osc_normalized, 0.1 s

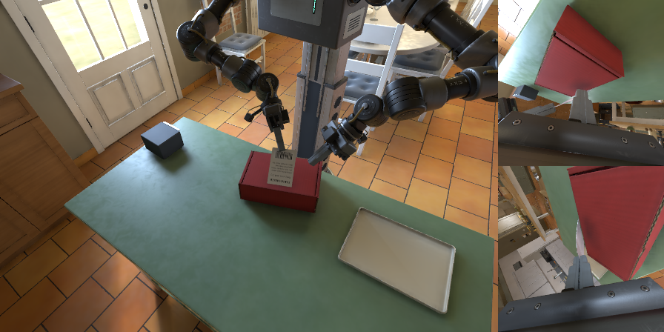R 461 223 965, 47 70 -53, -50 -28 -82, 0. L 432 322 949, 53 -40 -75, 61 80 0, 0. Camera 945 596 1509, -47 -52 -71, -70 72 -6

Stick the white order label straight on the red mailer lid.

[-0.036, -0.018, -0.062, 0.000, 0.000, 0.000, 1.00, 0.048, -0.089, -0.030, 0.000, 0.000, 0.000, 1.00]
